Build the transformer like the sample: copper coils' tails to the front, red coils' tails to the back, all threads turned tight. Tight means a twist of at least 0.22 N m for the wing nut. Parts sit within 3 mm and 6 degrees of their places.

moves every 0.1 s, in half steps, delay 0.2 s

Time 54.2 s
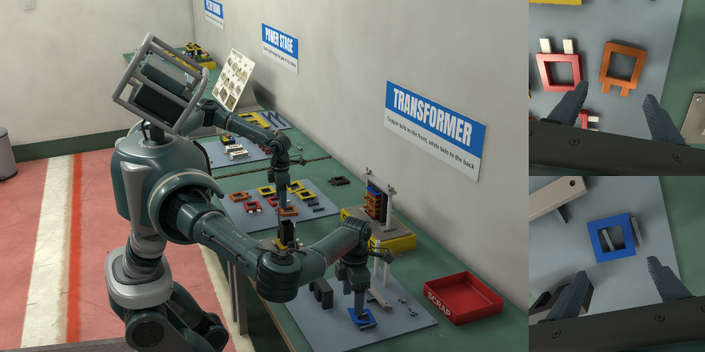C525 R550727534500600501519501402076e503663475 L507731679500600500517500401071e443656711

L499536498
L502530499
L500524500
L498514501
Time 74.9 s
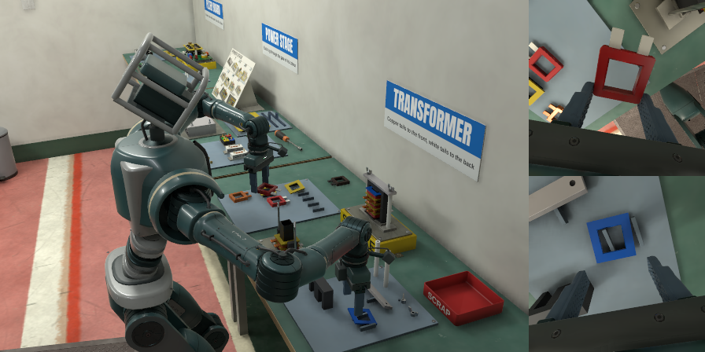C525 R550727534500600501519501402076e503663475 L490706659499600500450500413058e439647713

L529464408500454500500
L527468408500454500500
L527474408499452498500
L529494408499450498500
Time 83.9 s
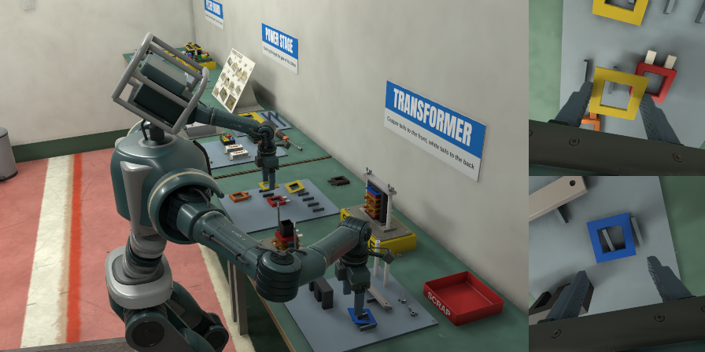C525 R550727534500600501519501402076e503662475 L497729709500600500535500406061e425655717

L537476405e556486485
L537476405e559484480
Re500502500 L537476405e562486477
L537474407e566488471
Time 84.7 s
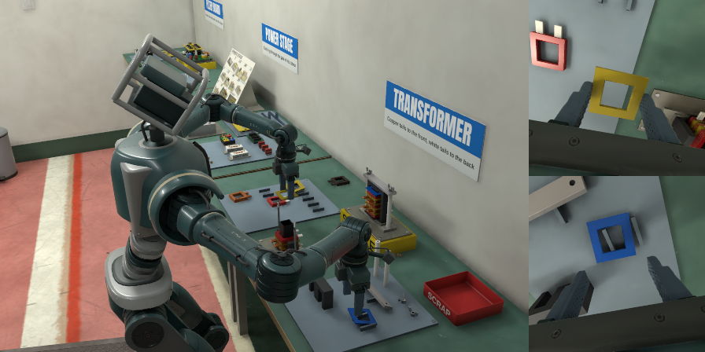C525 R550727534500600501519501402076e503663475 L513717666499600500535500406061e450650708

L537476405
L532478404
L523480402
L505484400
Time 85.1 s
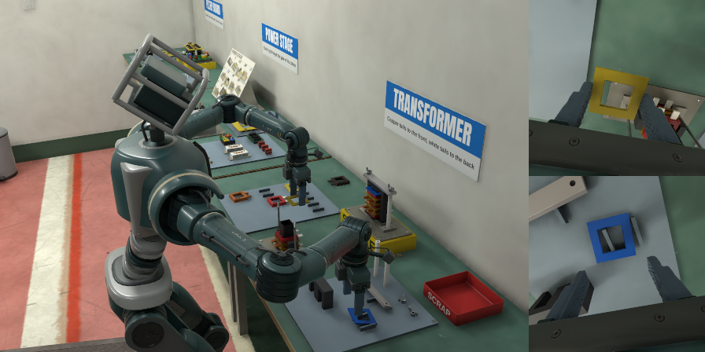C525 R550727534500600501519501402076e503663475 L521712645499600500535500406061e465648696

L486490401
L462500416e523486466
L445508433
L448510458
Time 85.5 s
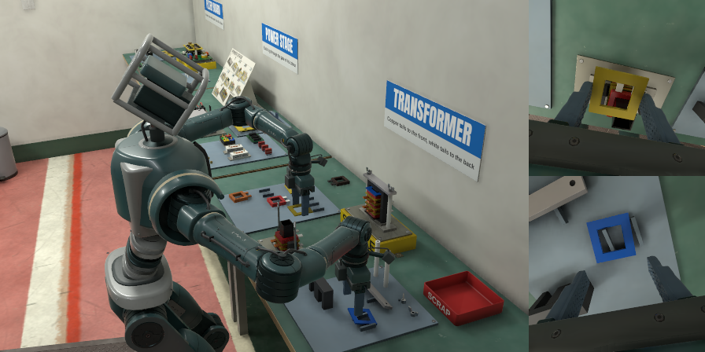C525 R550727534500600501519501402076e503663475 L521709623499600500535501406061e476646683

L462510478498500501500
L482504492
hold
L500500500
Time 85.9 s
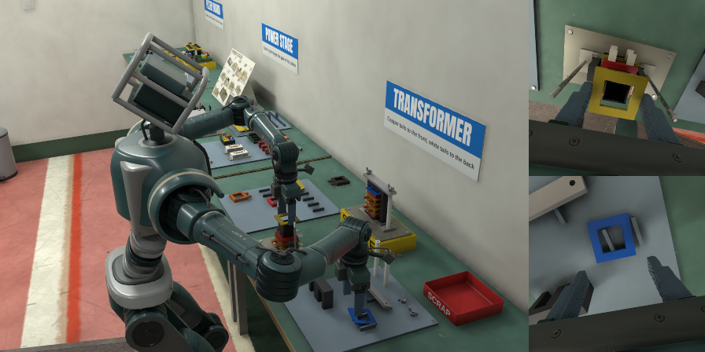C525 R550727534500600501519501402076e503662475 L511711615500600500535500406061e477645681

hold
hold
L500506500
L500514500502500499500
L501518502
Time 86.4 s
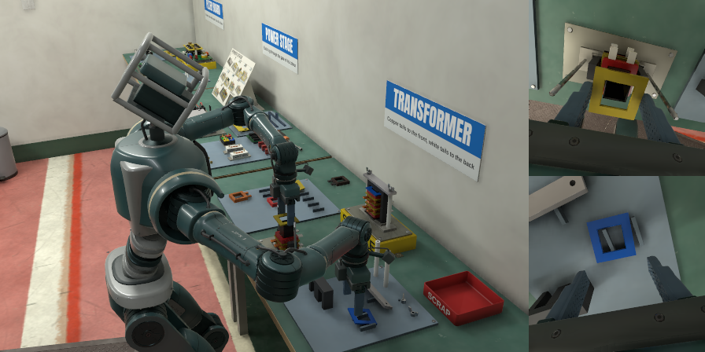C525 R550727534500600501519501402076e503662475 L510711615500600500535500406061e477645681

L500518500
L500522500
L500530500
L500534500
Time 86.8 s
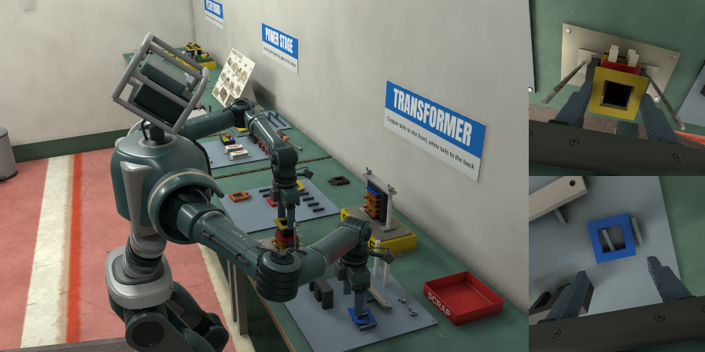C525 R550727534500600501519501402076e503662475 L510715615500600500535501406061e478646681

L500536500
L500528500
L500518500500500500510
L500508500
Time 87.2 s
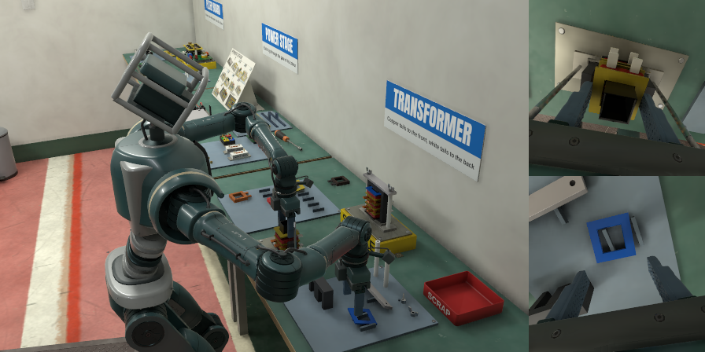C525 R550727534500600501519501402076e503662475 L510723615500600500535501406061e478650680

hold
L500500500
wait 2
L500480500
L500456500
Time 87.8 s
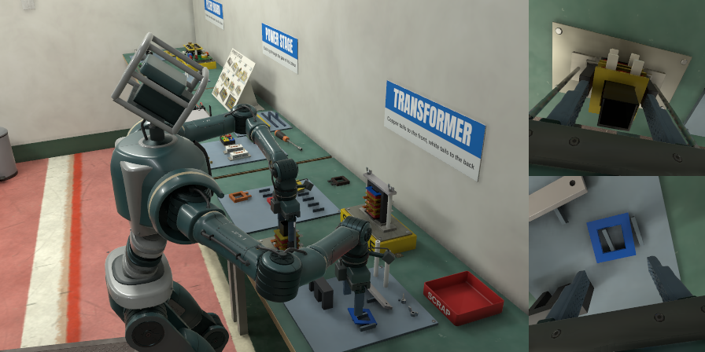C525 R550727534500600501519501402076e503662475 L510724615500600501535501406071e478652680

L500432500
L500418500
L497408508
L490408519500498500500
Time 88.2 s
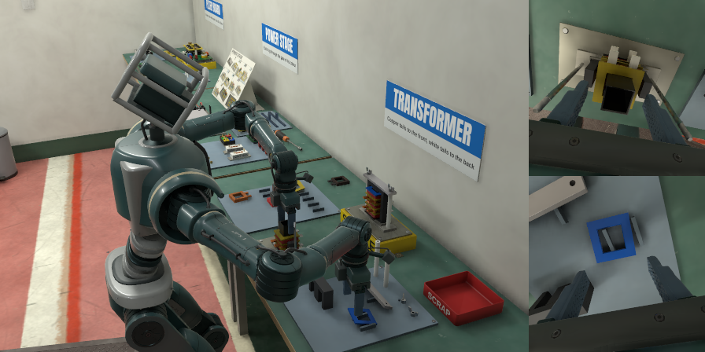C525 R550727534500600501519501402076e503662475 L510715615500600500535500406071e478647681

L477442552
L463482582501498502500
L455508596499496503500
L455520596500496500500
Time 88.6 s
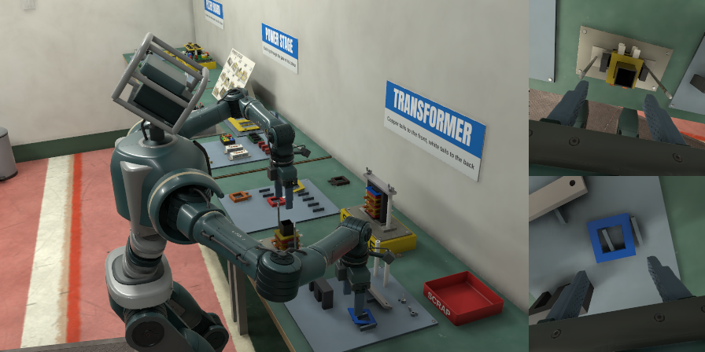C525 R550727533500600501519501402076e503662475 L508697621500600500536500407071e472639686

L456526593e418514567
L455528596501498502500e412514561
L455526596
L456528593500498500500
